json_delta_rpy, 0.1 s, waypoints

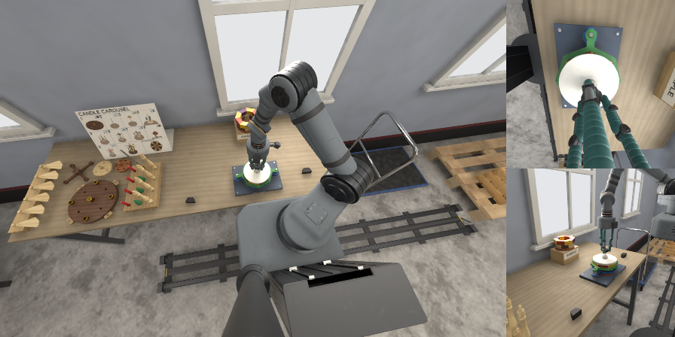R 416 71 160, -1 0 -100, 70 71 -1, 39. Base. Camera 3 159 936, 46 -7 -89, -16 -99 0

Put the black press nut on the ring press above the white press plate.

{"arm": {"position": {"x": -0.1, "y": -0.4, "z": -4.1}, "grip": 0.24}, "base": {"forward": 0.1, "left": 0.7, "turn_left": 0.0}}
